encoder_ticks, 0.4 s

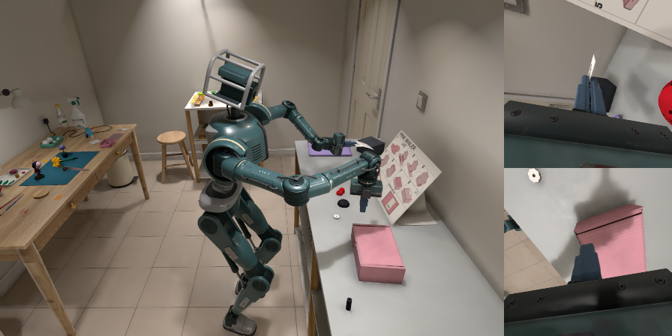R joints 86 26 -80 69 84 -96 -48, 571 -163 162, 0 0 -100, 100 0 0, 0. L joints 70 70 -97 115 -15 -75 19, 546 410 169, 87 46 -15, -13 -8 -99, 0. Torso joints 381. Base. Camera 444 -1240 935, -24 84 -49, 97 25 -5
3028,2348,1132,2836,3004,956,1505,0,2841,2841,942,3359,1882,1193,2269,0,381,0,0,2048

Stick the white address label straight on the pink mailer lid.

3027,2349,1132,2836,3003,957,1505,0,2837,2740,925,3442,1864,1085,2236,0,382,0,0,2048
